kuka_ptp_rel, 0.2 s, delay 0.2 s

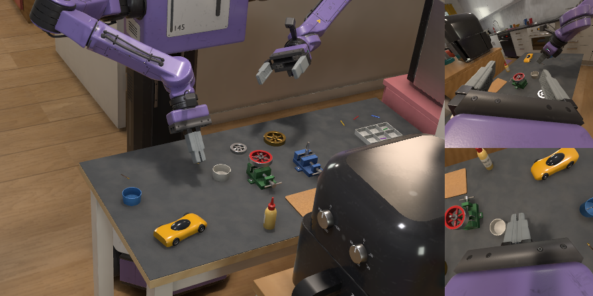R joints -62 129 -130 116 37 61 67, 583 -212 71, 66 0 -75, -2 -100 -2, 3. L joints 131 57 35 135 -60 33 115, 488 54 201, 62 -78 -7, -72 -54 -43, 94. Torso joints 661. Camera 1895 -910 1092, -72 42 -55, 46 88 7

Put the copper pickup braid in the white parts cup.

R: PTP_REL {A1 -1.22, A2 2.57, A3 -0.61, A4 -0.54, A5 -4.06, A6 -2.48, A7 3.26}
R: GRIP(5.7)
L: PTP_REL {A1 -0.36, A2 0.06, A3 -0.01, A4 -0.05, A5 -0.41, A6 0.17, A7 -0.01}
SET_torso({t1 1.8})
